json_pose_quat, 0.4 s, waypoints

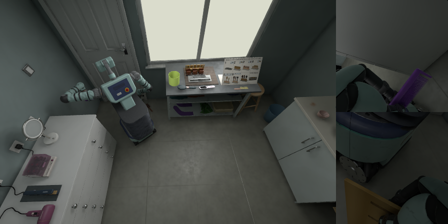R 290 -266 220, -18 -37 -91, 0 93 -38, 0, tips 13 34 104, 18 46 106, 4 47 106. L 412 350 634, 6 -24 -97, 91 -38 15, 0, tips 13 -31 104, 18 -41 105, 3 -42 105. Base. Camera -1147 208 1996, 47 -32 -82, -61 -80 -4
{"right": {"position": [0.290, -0.266, 0.220], "rotation": [0.087, -0.016, -0.978, 0.191], "gripper": 0.000, "thumb": [0.013, 0.034, 0.104], "index": [0.018, 0.046, 0.106], "middle": [0.004, 0.047, 0.106]}, "left": {"position": [0.412, 0.350, 0.634], "rotation": [0.120, 0.829, 0.544, -0.041], "gripper": 0.000, "thumb": [0.013, -0.031, 0.104], "index": [0.018, -0.041, 0.105], "middle": [0.003, -0.042, 0.105]}, "base": [0.000, 0.000, 0.000]}

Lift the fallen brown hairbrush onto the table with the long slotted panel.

{"right": {"position": [0.290, -0.251, 0.219], "rotation": [0.085, -0.019, -0.969, 0.233], "thumb": [0.016, 0.055, 0.095], "index": [0.017, 0.033, 0.101], "middle": [0.004, 0.041, 0.103]}, "left": {"rotation": [0.119, 0.829, 0.544, -0.042], "thumb": [0.015, -0.044, 0.099], "index": [0.017, -0.036, 0.104], "middle": [0.004, -0.039, 0.103]}}
